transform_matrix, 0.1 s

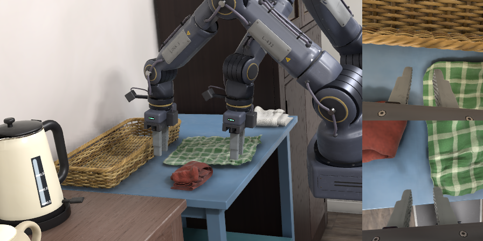R 344 149 834, 13 -2 -99, -1 -100 2, 29. L 563 149 834, 12 -2 -99, -1 -100 2, 29. Base. Camera -159 1558 1337, 41 -88 -26, -91 -39 -10
right matrix: 0.992 -0.008 0.127 0.344 -0.005 -1.000 -0.022 0.149 0.127 0.021 -0.992 0.834; gripper: 0.029
left matrix: 0.992 -0.008 0.123 0.563 -0.005 -1.000 -0.023 0.149 0.123 0.023 -0.992 0.834; gripper: 0.029
base: 0.000 0.000 0.000

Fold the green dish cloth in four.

right matrix: 0.992 0.009 0.127 0.346 0.012 -1.000 -0.021 0.145 0.126 0.022 -0.992 0.828
left matrix: 0.992 0.010 0.123 0.563 0.013 -1.000 -0.022 0.147 0.122 0.024 -0.992 0.828
